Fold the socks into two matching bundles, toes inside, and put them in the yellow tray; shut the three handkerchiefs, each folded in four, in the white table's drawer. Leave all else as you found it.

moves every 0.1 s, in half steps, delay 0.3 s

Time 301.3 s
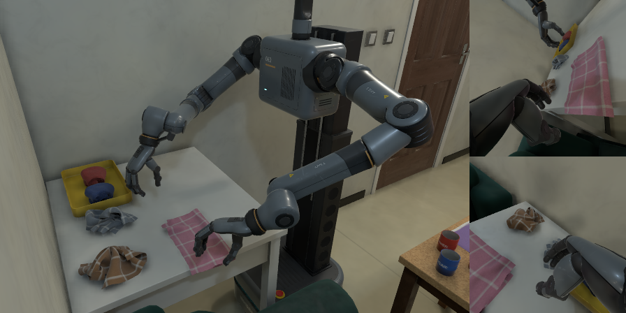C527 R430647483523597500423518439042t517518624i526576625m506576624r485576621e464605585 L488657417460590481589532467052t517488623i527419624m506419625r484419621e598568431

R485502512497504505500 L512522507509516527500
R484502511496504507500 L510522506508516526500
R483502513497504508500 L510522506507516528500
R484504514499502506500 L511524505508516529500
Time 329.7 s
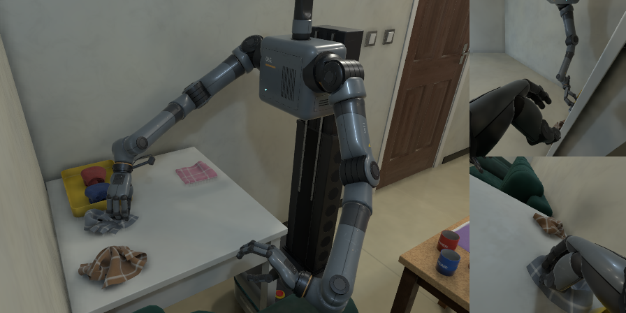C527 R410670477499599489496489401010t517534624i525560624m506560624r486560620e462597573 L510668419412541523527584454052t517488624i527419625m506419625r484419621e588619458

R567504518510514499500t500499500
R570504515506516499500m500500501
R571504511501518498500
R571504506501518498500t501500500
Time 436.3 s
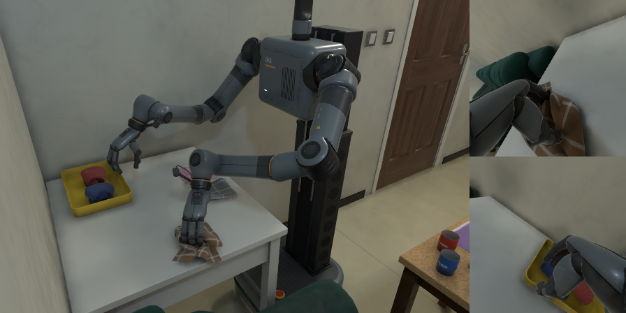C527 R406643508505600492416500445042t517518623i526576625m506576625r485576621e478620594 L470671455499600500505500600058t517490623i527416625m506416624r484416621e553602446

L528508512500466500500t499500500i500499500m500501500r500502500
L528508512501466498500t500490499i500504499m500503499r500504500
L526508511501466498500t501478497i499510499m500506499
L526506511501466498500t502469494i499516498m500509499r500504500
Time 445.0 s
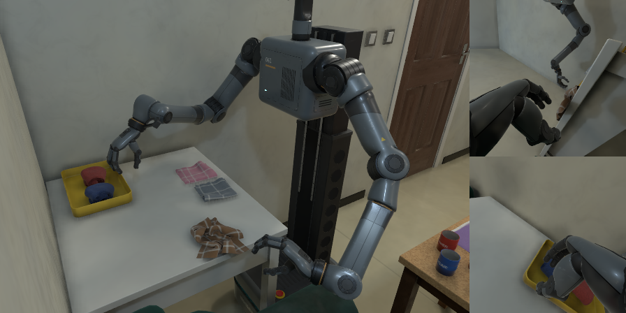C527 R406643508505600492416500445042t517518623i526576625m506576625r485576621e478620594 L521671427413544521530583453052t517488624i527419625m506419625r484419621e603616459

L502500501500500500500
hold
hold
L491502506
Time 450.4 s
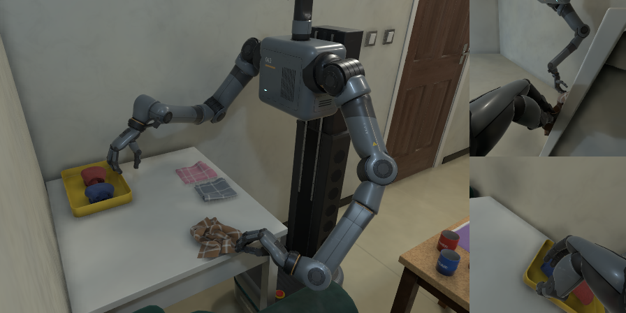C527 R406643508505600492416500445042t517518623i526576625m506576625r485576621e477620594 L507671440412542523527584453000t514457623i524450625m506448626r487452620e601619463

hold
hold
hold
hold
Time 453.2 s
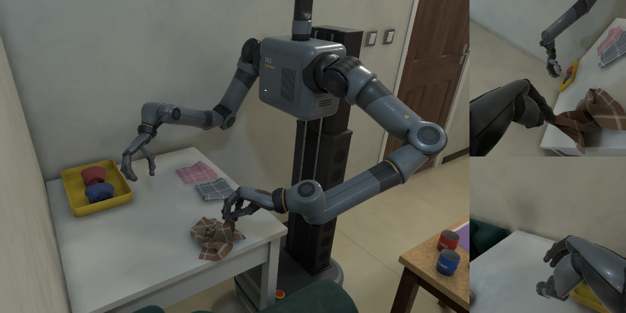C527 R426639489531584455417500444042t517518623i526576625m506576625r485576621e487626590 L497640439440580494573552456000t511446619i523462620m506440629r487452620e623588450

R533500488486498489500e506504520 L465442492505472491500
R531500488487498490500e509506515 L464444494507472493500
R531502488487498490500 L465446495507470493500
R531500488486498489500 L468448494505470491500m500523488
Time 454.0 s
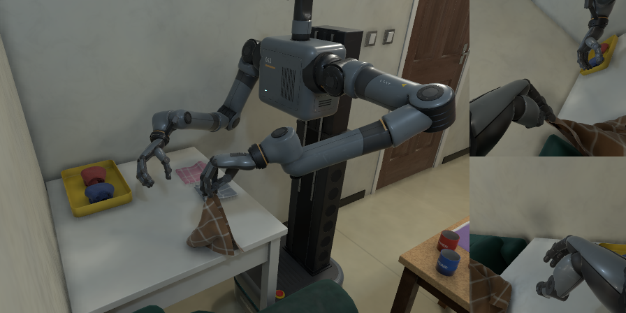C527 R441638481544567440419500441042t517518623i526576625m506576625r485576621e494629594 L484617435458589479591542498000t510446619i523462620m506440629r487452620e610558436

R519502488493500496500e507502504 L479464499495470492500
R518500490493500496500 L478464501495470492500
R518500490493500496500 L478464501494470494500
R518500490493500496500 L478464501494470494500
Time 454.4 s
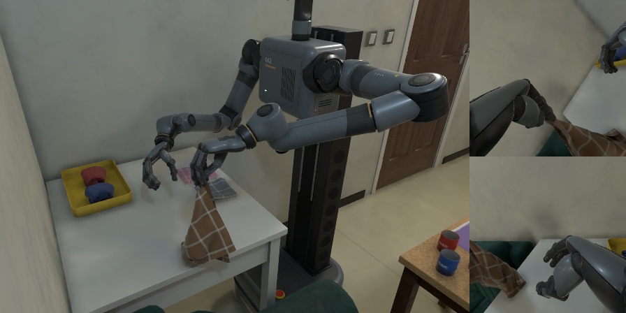C527 R446638479548559435419500441042t517518623i526576625m506576625r485576621e495629596 L479608434469591471591537519000t510446619i523462620m506440629r487452620e602558432

R518502490494500494500e506502501 L481466500495470492500
R515502491494500494500e499500506 L481468500494470494500
R514502492493500496500e497500508 L479470499494468494500
R514500492493500496500e497500508 L479468499494468494500
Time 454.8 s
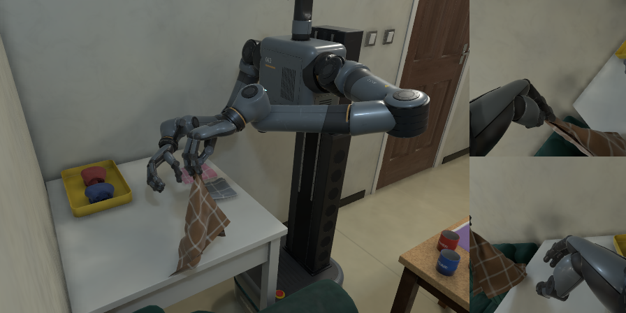C527 R449638476549555433419500441042t517518623i526576625m506576625r485576621e497630595 L476602433480591463587534535000t510446619i523462620m506440629r487452620e593565430

R511500493495500497500e501500503 L481470500495470492500
R512500491493500496500 L483472501495470492500
R512502491494500494500 L483474501494470494500
R510502495494500494500 L486476501494470494500
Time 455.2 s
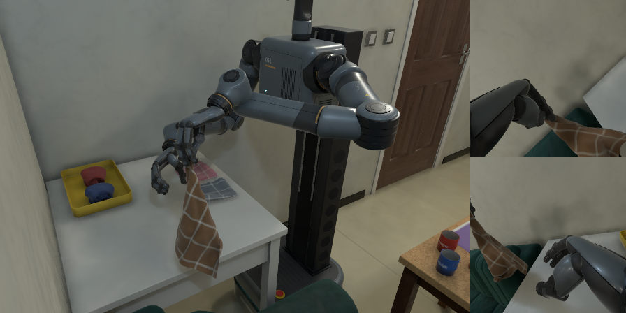C527 R453638474551550430419500441042t517518623i526576625m506576625r485576621e496630597 L472595433494590457578532553000t510446619i523462620m506440630r487452620e576571428

R508500495493500496500 L486478501495470492500
R506500494493500496500 L486480503495472492500e434482516
R505502496 L486484508496478495500e454444507
R504502498497500498500 L493488503497484498500e475416499
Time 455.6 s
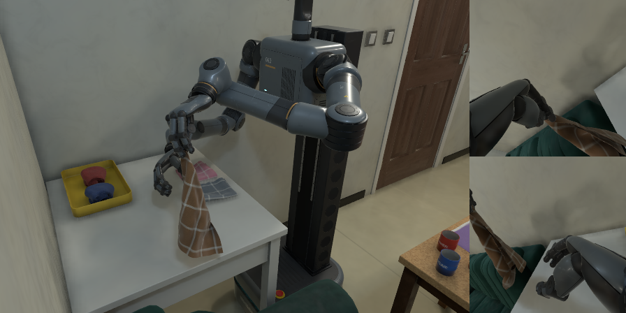C527 R455638472553544428419500441042t517518623i526576625m506576625r485576621e498631597 L469589433510588453564530571000t510446619i523462620m506440630r487452620e556572431

L502492497498490499500e492440498
Le498480499
hold
hold
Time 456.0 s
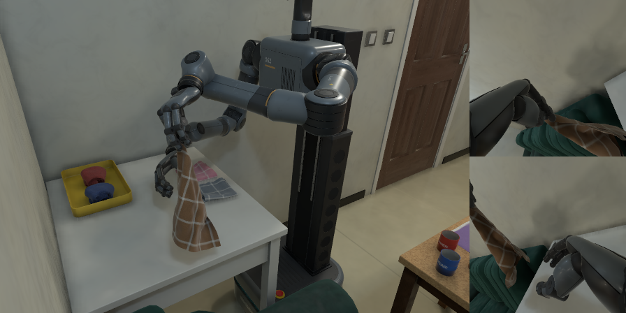C527 R456639471554541426419500441042t517518623i526576625m506576625r485576621e499631596 L467586433520586453554530578000t510446619i523462620m506440630r487452620e550562432

hold
hold
hold
hold
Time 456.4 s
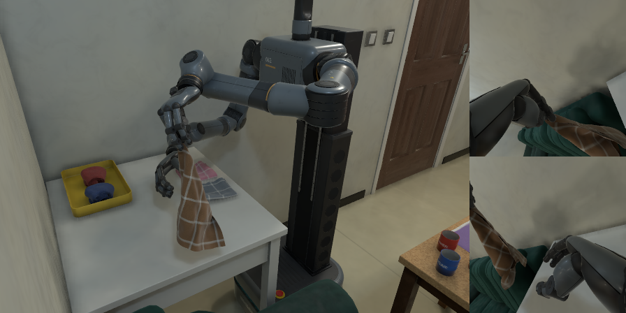C527 R456639471554541426419500441042t517518623i526576625m506576625r485576621e499631596 L467586433521586454553530579000t510446619i523462620m506440630r487452620e550559432

hold
hold
hold
hold
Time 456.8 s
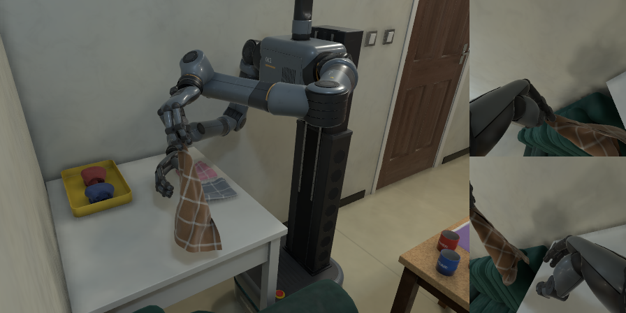C527 R456638471554541426419500441042t517518623i526576625m506576625r485576621e499631596 L467586433521586454553530579000t510446619i523462620m506440630r487452620e550559432

hold
hold
hold
hold
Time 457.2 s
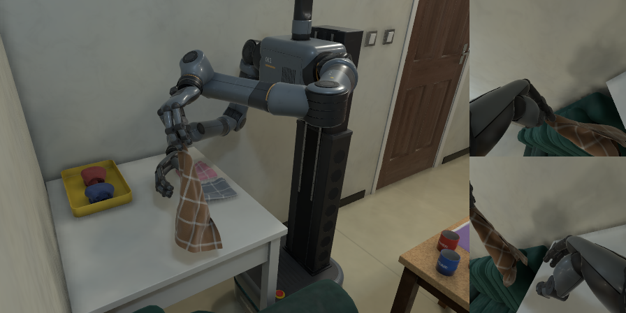C527 R456638471554541426419500441042t517518623i526576625m506576625r485576621e499631596 L467586433521586454553530579000t510446619i523462620m506440630r487452620e550559432

hold
hold
hold
hold
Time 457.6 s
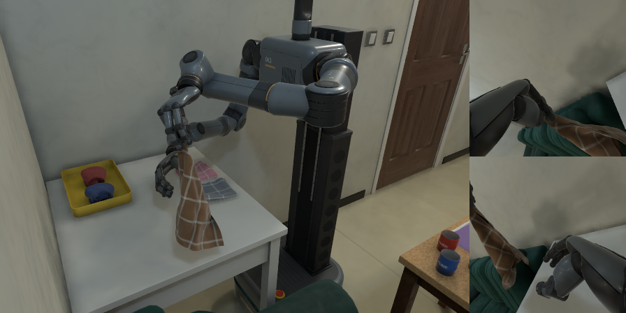C527 R456638471554541426419500441042t517518623i526576625m506576625r485576621e499631596 L467586433521586454553530579000t510446619i523462620m506440630r487452620e550559432

hold
hold
hold
hold
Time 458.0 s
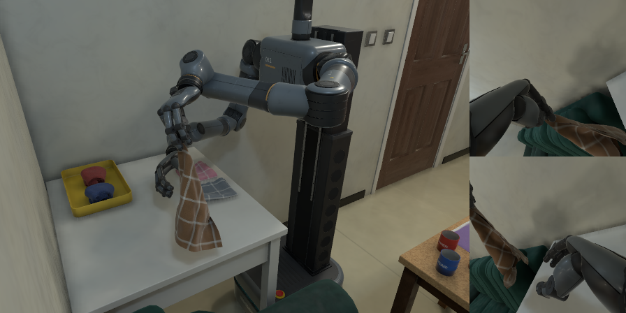C527 R456638471554541426419500441042t517518623i526576625m506576625r485576621e499631596 L467586433521586454553530579000t510446619i523462620m506440630r487452620e550559432

hold
hold
hold
hold
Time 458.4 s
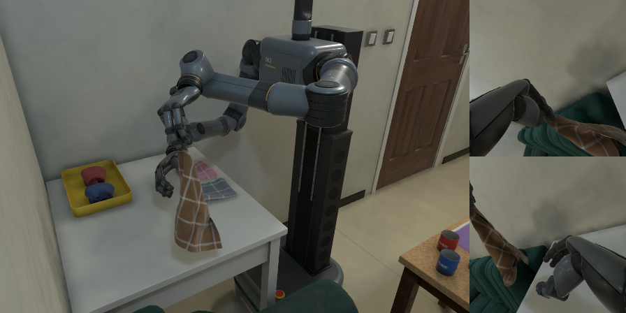C527 R456638471554541426419500441042t517518623i526576625m506576625r485576621e499631596 L467586433521586454553530579000t510446619i523462620m506440630r487452620e550559432

hold
hold
Re498500499 L498500503500496500500e494486501
L496500507502492501500e489474503
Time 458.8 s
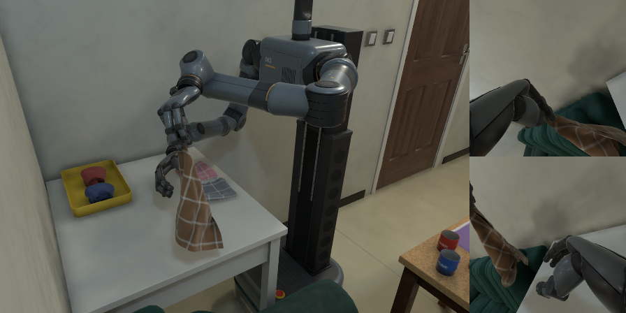C527 R456638471554541426419500441042t517518623i526576625m506576625r485576621e499631596 L467586433521586454553530579000t510446619i523462620m506440630r487452620e550559432

L491498511502488501500e480456509
L492498514502486501500e478442512
L492498514502484501500e475440518
L492498514503484502500e473446521
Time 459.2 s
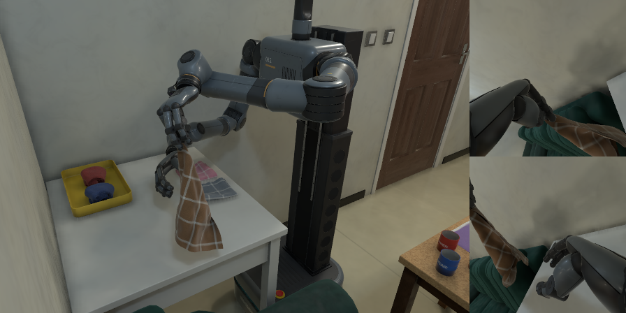C527 R456638471554541426419500441042t517518623i526576625m506576625r485576621e499630596 L466586434523586455550529582000t510446619i523462620m506440630r487452620e548557432

L492498514504484500500e476456520
L492498514504484500500e475462522
L492498514503484502500e475468522
L492498514502484501500e476468523
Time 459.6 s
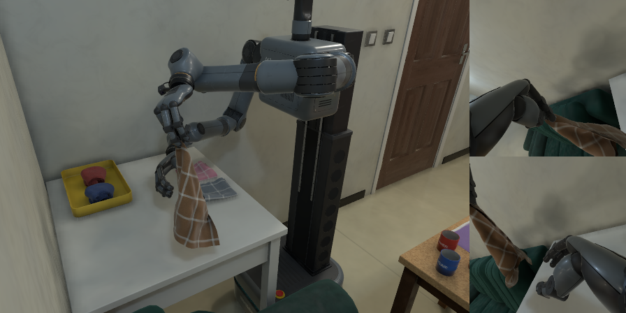C527 R456638471554541426419500441042t517518623i526576625m506576625r485576621e499631596 L465586437527587459539528587000t510446619i523462620m506440630r487452620e543544436

L492498514502484501500e475470525
L492498514503484502500e478474524
L492500514503484502500e478478524
L492500514502484501500e478480524
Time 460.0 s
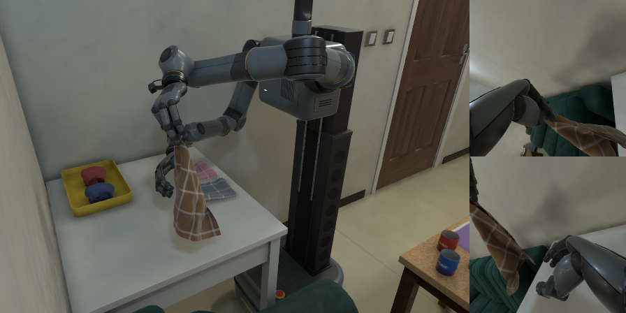C527 R456638471554541426419500441042t517518623i526576625m506576625r485576621e499631596 L463586440532588465526527593000t510446619i523462620m506440630r487452620e536535442

L493498512502488501500e483484520
L495498509502492501500t511476486e489488514
hold
hold
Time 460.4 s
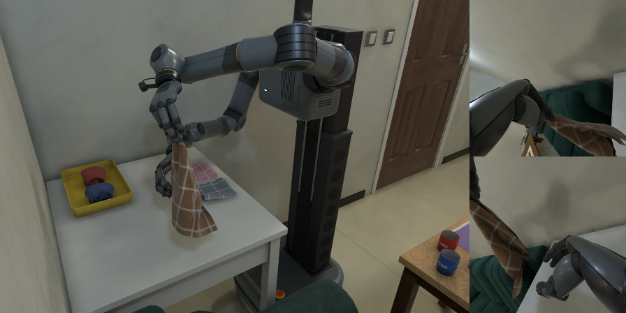C527 R456638471554541426419500441042t517518623i526576625m506576625r485576621e499631596 L461586443535589470516525595000t510446619i523462620m506440630r487452620e532532446

hold
hold
hold
hold
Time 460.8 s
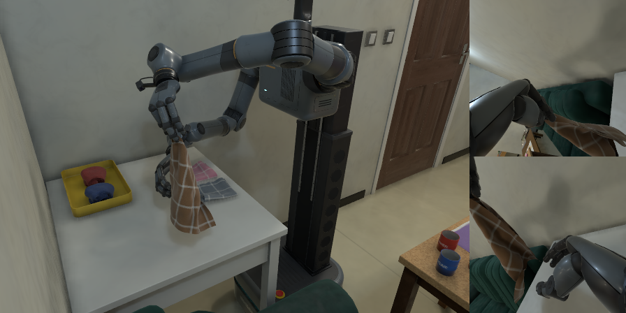C527 R456638471554541426419500441042t517518623i526576625m506576625r485576621e499631596 L461586444535589472514525596000t510446619i523462620m506440630r487452620e531530448

hold
hold
hold
hold
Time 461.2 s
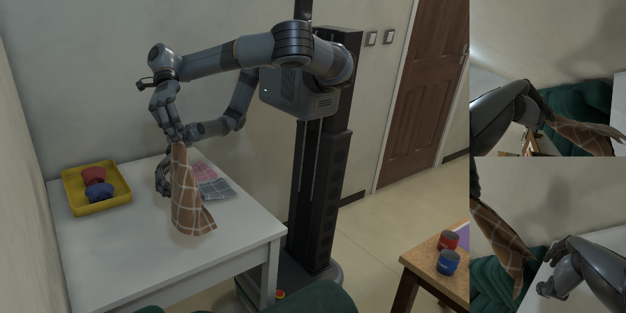C527 R456638471554541426419500441042t517518623i526576625m506576625r485576621e499631596 L461586444535589472514525596000t510446619i523462620m506440630r487452620e531530448

hold
hold
hold
hold
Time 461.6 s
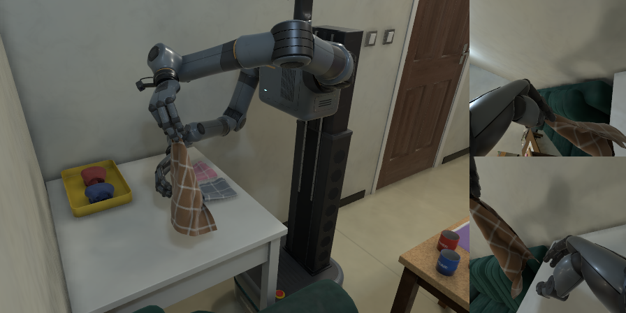C527 R456638471554541426419500441042t517518623i526576625m506576625r485576621e499631596 L461586444535589472514525596000t510446619i523462620m506440630r487452620e531530448

hold
hold
hold
hold
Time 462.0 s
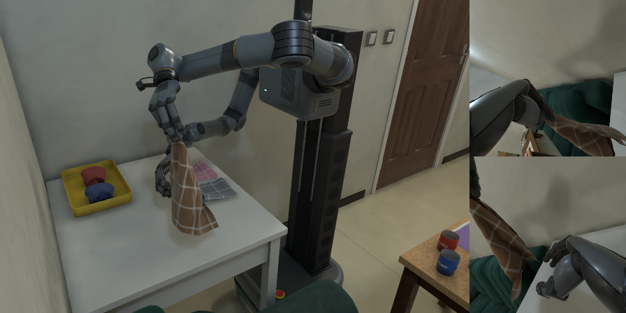C527 R456638471554541426419500441042t517518623i526576625m506576625r485576621e499631596 L461586444535589472514525596000t510446619i523462620m506440630r487452620e531530448

hold
hold
hold
hold
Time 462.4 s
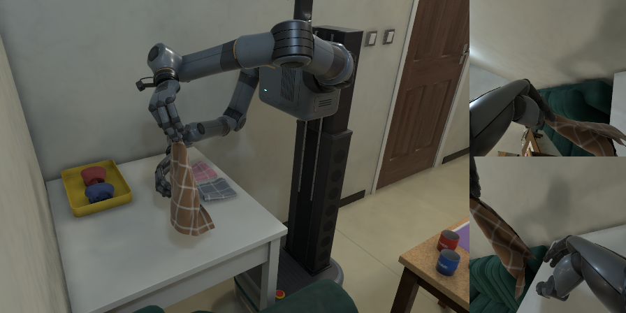C527 R456638471554541426419500441042t517518623i526576625m506576625r485576621e499631596 L461586444535589472514525596000t510446619i523462620m506440630r487452620e531530448

hold
hold
hold
hold
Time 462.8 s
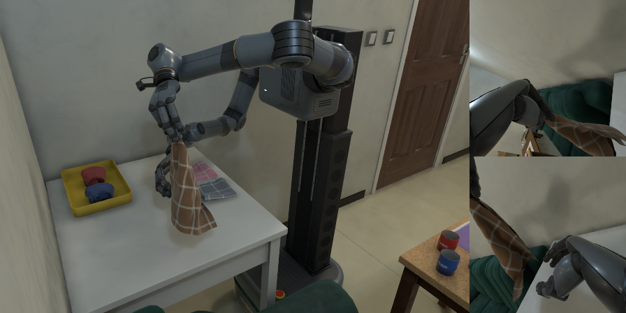C527 R456638471554541426419500441042t517518623i526576625m506576625r485576621e499631596 L461586444535589472514525596000t510446619i523462620m506440630r487452620e531530448

hold
hold
hold
hold
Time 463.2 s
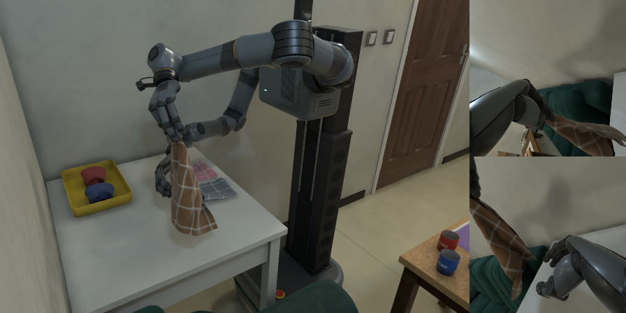C527 R456638471554541426419500441042t517518623i526576625m506576625r485576621e499631596 L461586444535589472514525596000t510446619i523462620m506440630r487452620e531530448

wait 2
Re470488519
Re437474537
Re425466541
R500500500e430462534
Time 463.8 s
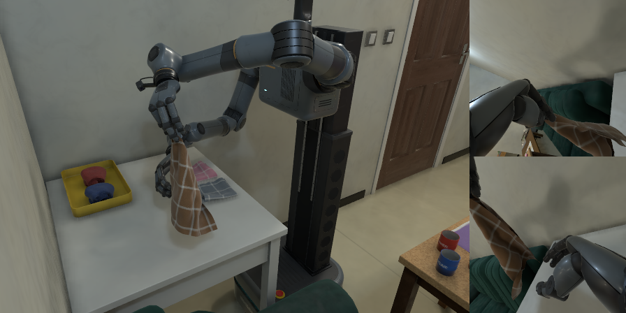C527 R456638471554541426419500441042t517518623i526576625m506576625r485576621e499631596 L461586444535589472514525596000t510446619i523462620m506440630r487452620e531530448

Re437458527
R502500501e442458521
Re448460515
Re454462509
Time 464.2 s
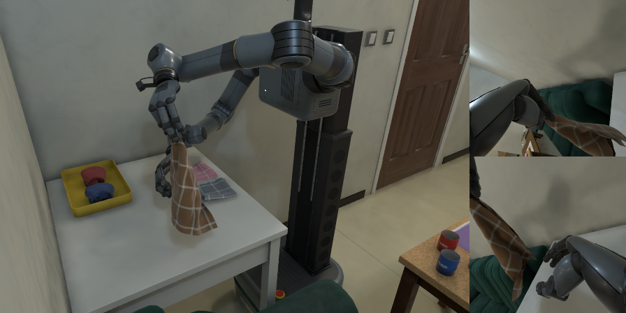C527 R456638471554541426419500441042t517518623i526576625m506576625r485576621e481622606 L461586444535589472514525596000t510446619i523462620m506440630r487452620e531530448

Re462466505
Re468470502
R500500500501500498500e474472500
Re478476498
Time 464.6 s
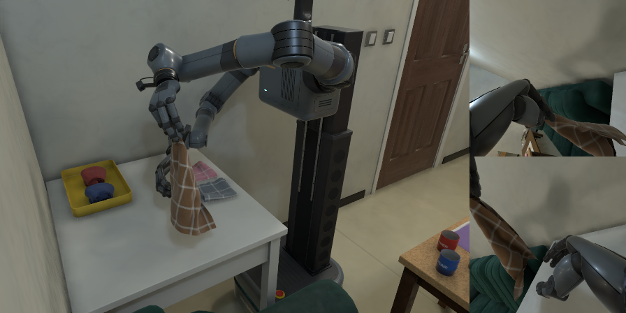C527 R456638471553541426419500441042t517518623i526576625m506576625r485576621e471613608 L461586444535589472514525596000t510446619i523462620m506440630r487452620e531530448

Re480480497
hold
Re487486499
Rt500502500i500498500m500497500r500498500 L502498501
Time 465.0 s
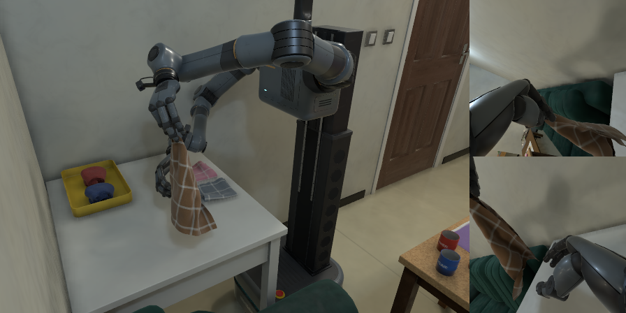C527 R456638471554541426419500441042t517518623i526576625m506576625r485576621e466608608 L461586444535589472514525596000t510446619i523463620m506440630r487452620e531530448

R500502493497502498500t500504500m500499500r500497500
R499504486491508495500t501512498i500494499m500497499
R495508478485516493500t500501500i500499500m500499500r500499500
R493510470482522491500i500499500
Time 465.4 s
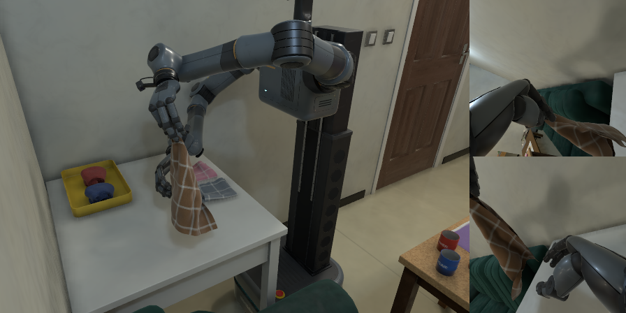C527 R456638471553541426419500441041t517518623i526576625m506575625r485576621e465606608 L461586444535589472514525596000t510446619i523463620m506440630r487452620e531530448

R495510466482524491500
R496508465482524491500
R498506466482524491500 L500500500
R500506465485522491500
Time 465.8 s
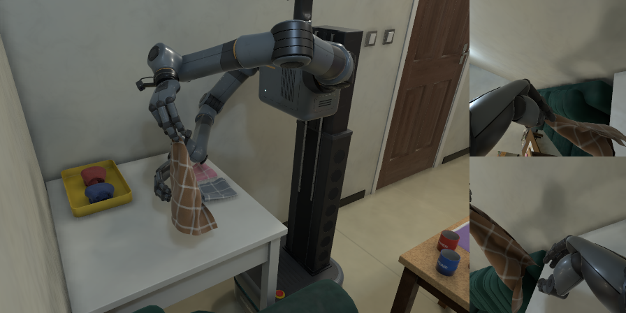C527 R455640466547531418413499450034t517523623i526573624m506573625r485573621e477619603 L461585444535589472514525596000t510446619i523463620m506440630r487452620e531530448

R503504462490514494500
R505502458
R507498458
R508498460
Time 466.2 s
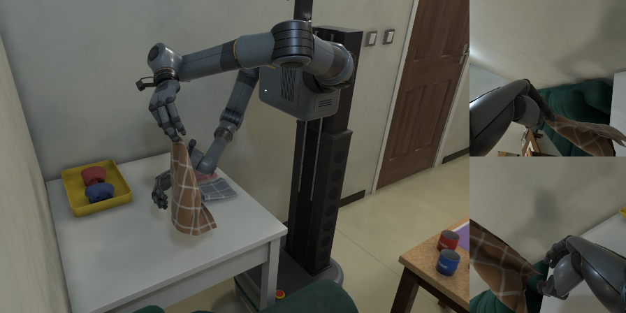C527 R454641457534516407406500466036t517521623i526573625m506573625r485574621e501631587 L461585444535589472514525596000t510446619i523463620m506440630r487452620e531530448

R508500468
R508498476
R505498489
hold
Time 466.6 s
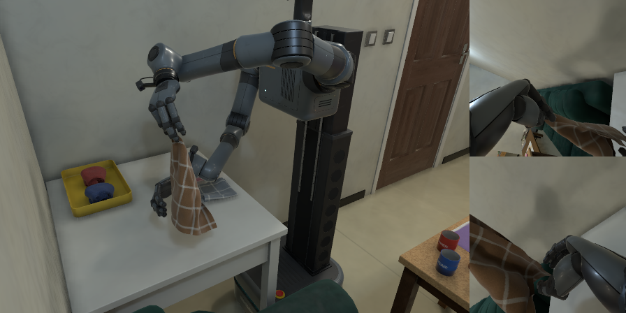C527 R455641449533515407406500467036t517521623i526573625m506573625r485574621e503630580 L461586444535589472514525596000t510446619i523463620m506440630r487452620e531530448

hold
hold
R500500500
hold
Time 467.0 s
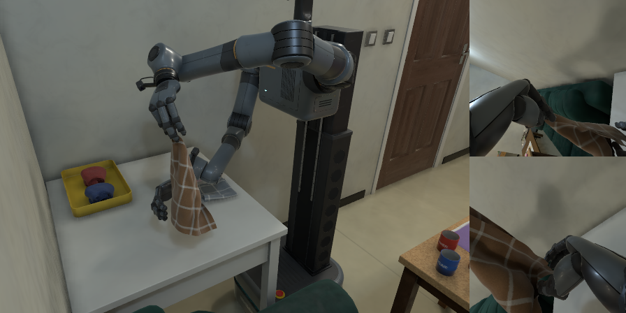C527 R456641446533515407406500467036t517521623i526573625m506573625r485574621e504629577 L461585444535589472514525596000t510446619i523463620m506440630r487452620e531530448

hold
R500500500
hold
hold
hold
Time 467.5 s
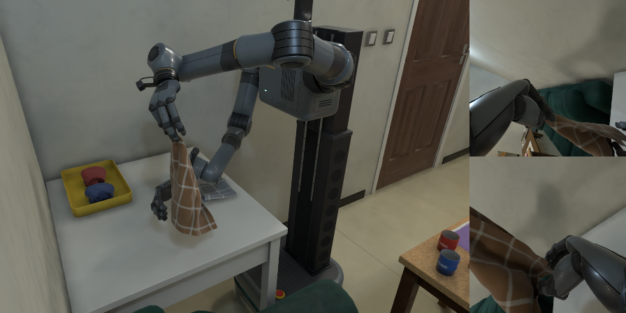C527 R456641446533515407406500467036t517521623i526573625m506573625r485574621e504629577 L461585444535589472514525596000t510446619i523463620m506440630r487452620e531530448

Rt500502500i500498500m500497500r500497500
Rt500504500i500496500m500495500r500495500
Rt500504500i500496500m500495500r500495500
Rt500504500i500496500m500495500r500495500
Rt500503500i500496500m500495500r500495500
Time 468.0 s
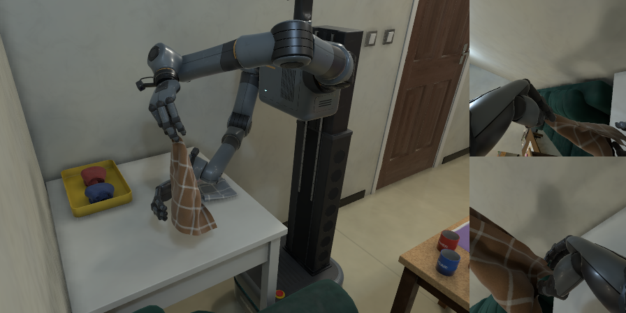C527 R456641446533515407406500467034t517521623i526572625m506572625r485572621e505629577 L461585444535589472514525596000t510446619i523463620m506440630r487452620e531530448

Rt500503500i500496500m500495500r500495500
Rt500504500i500496500m500495500r500495500
Ri500496500m500495500r500495500
Rt500504500i500496500m500495500r500495500
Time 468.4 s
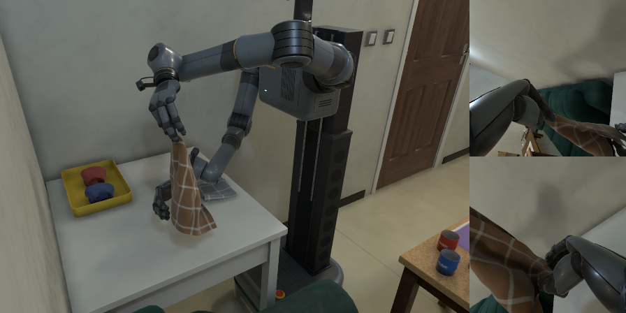C527 R456641446533515407406500467023t517526623i525566625m506565625r486565621e505629577 L461585444535589472514525596000t510446619i523463620m506440630r487452620e531530448

Rt500504500i500495500m500494500r500495500
Rt500504500i500495500m500494500r500495500
Rt500504500i500495500m500494500r500494500
Rt500504500i500495500m500494500r501494500
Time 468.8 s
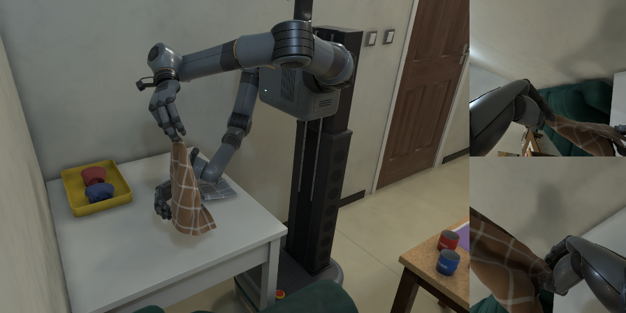C527 R456641446533515407406500467015t517530623i525562625m506559625r486560621e505629577 L461585444535589472514525596000t510446619i523463620m506440630r487452620e531530448

Rt500504500i500495500
Rt500504500i500495500
Rt500504500i499495500m500498499r500497500
Rt500504500i499494499m500496499r500495500
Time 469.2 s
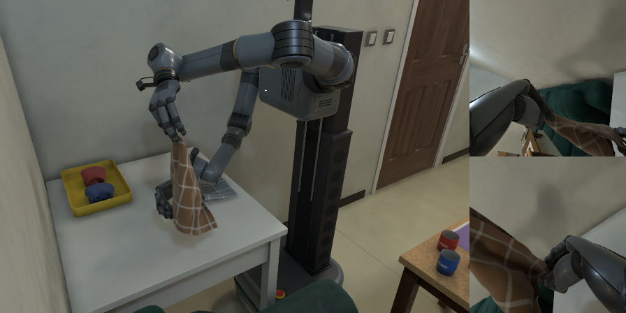C527 R456641446533515407406500467002t517535623i524556625m506552625r487553621e505629577 L461585444535589472514525596000t510446619i523463620m506440630r487452620e531530448

Rt500505500i499494499
Rt500507500
Rt501511497i499494498
Rt503526490i499485494m500492496
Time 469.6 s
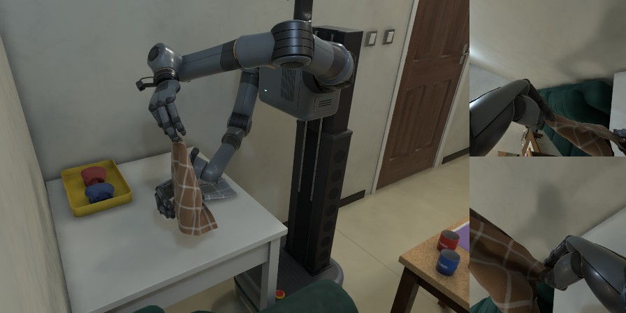C527 R456641446533515407406500467000t517536624i524552625m506550625r487548621e505629577 L461585444535589472514525596000t510446619i523463620m506440630r487452620e531530448

Rt505539480i498476488m500487493
Rt506542477i498474487m500486492
Ri498475487
hold
